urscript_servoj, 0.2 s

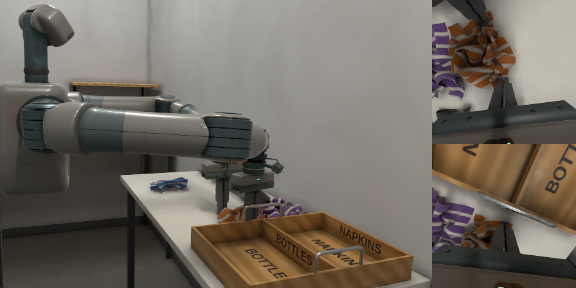R joints 92 43 -100 99 -90 81 -48, 620 -247 14, 0 0 -100, -97 -24 0, 4. L joints 91 4 -99 84 90 -81 -13, 600 -86 14, 3 0 -100, -100 5 -3, 4. Torso joints 602. Base. Camera 47 -1274 445, 40 90 -16, 92 -40 4
servoj([1.6048, 0.7428, -1.7445, 1.7266, -1.5665, 1.4192, -0.8357]) # right
rq_move(246) # right
servoj([1.5914, 0.0677, -1.7260, 1.4662, 1.5720, -1.4157, -0.2200]) # left
rq_move(247) # left
set_torso([0.602])
set_base([0.000, 0.000, 0.0000])

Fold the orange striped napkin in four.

servoj([1.6003, 0.7423, -1.7470, 1.7249, -1.5703, 1.4152, -0.8363]) # right
rq_move(242) # right
servoj([1.5855, 0.0622, -1.7274, 1.4443, 1.5711, -1.4141, -0.2363]) # left
rq_move(250) # left
set_base([0.000, 0.000, 0.0004])
